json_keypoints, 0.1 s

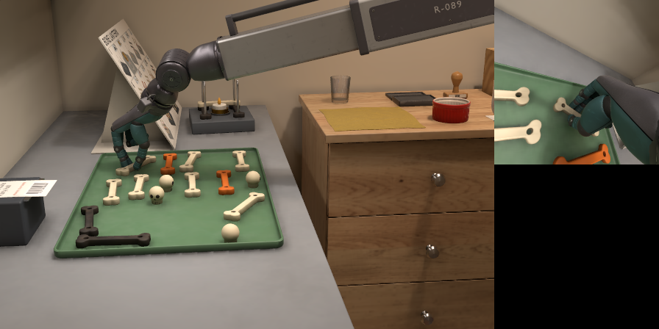R 834 165 20, 1 1 -100, 100 -8 1, 9, tips 15 35 122, 23 58 122, 7 59 123, -8 30 72, -17 31 63. Base. Camera 110 1231 431, 38 -87 -31, -92 -39 -2
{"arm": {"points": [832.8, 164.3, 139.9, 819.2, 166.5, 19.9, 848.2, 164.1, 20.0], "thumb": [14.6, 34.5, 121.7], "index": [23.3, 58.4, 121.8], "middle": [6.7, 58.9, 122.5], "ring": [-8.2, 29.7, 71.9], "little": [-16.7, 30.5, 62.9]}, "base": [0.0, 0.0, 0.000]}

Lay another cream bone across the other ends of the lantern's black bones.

{"arm": {"points": [832.4, 162.9, 146.7, 823.3, 164.8, 26.6, 843.2, 163.2, 26.7], "thumb": [15.7, 44.4, 118.1], "index": [22.4, 53.3, 120.3], "middle": [6.3, 54.2, 120.7], "ring": [-8.2, 29.1, 68.9], "little": [-15.7, 30.1, 60.0]}, "base": [0.1, -0.1, 0.000]}
